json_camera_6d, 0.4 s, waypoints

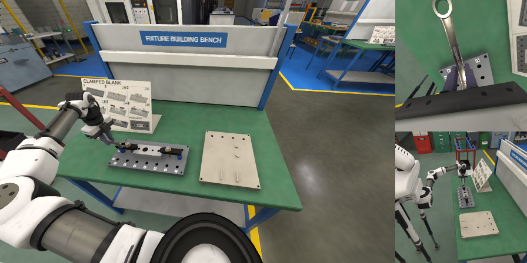R -430 45 641, 0 72 70, 28 -67 69, 18. Base. Head 8 44. Camera 555, 0 -72 -70
{"arm": {"position": [-0.430, 0.045, 0.641], "rotation": [-0.960, -0.192, 0.202, 0.279, -0.668, 0.690], "gripper": 0.018}, "base": [0.000, 0.000, 0.000], "head": [0.139, 0.770]}

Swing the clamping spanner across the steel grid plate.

{"arm": {"position": [-0.432, 0.037, 0.634], "rotation": [-0.959, -0.196, 0.204, 0.283, -0.667, 0.689], "gripper": 0.000}, "base": [0.000, 0.000, 0.000], "head": [0.139, 0.770]}
